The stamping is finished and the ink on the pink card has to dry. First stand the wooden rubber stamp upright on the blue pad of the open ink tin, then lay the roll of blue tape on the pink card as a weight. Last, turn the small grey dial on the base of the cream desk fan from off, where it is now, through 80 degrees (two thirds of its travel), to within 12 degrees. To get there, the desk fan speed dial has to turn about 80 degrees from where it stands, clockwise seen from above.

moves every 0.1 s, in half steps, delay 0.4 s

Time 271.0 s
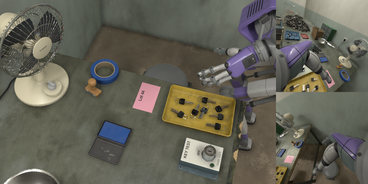C555 R548715566494565424410528532096t515488623i521606624m504606625r487607622e610729636 L558707425429557541551500586096t515512623i521394624m504394625r487393622e644742407

hold
Lm500502500
Li498500500m500519499r500511501
Li496500500m500544485r500542494
Li495500500m502554462r502563467
Lm502539457r503548448
Li498500500m502515471r502520458
Lm501504488r501502479
Lm500501494r500500492
Li500501500m500500496
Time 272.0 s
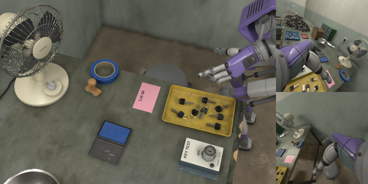C555 R548715565494565424410528532096t515488623i521606624m504606625r487607622e610729636 L558707425429557541551500586075t515512623i516395624m505449597r489452600e644742407

L487504505t500494502i500506502
L466512508497500499500t500489501i500511501
L444522513495498496500t500489501i500515501
L424528519495498494500t500489500i500511500
L414530524492498493500t500489500i500510500
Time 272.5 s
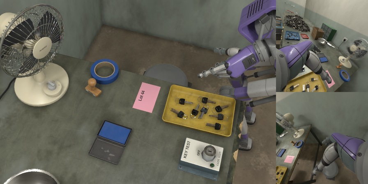C555 R548715565494565424410528532096t515488623i521606624m504606625r487607622e610729636 L557707425429557541551500586071t515512623i515396624m506457575r490460566e643742407

L405532526492498493500t500489500i500504500
L405534524492496493500t500496500i500504500
L403536525491496491500t500497500i500503500
L405534524491496491500t500498500i500503500m500500499
L403534525489496492500t501484498i501515498m500500497r500499498
